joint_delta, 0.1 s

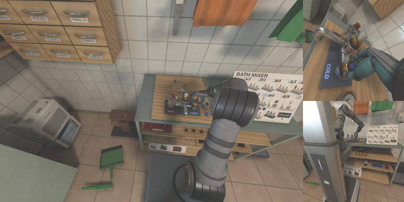R joints 4 27 -25 99 54 65 -112, 487 -76 851, 0 0 -100, 54 84 0, 33, tips 16 15 105, 18 61 105, 3 61 105. Torso joints 438. Base. Camera 16 165 1405, 63 6 -77, 9 -100 0

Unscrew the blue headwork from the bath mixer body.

R518533514450477561450485t497534488i499479494m501490497 B500500500
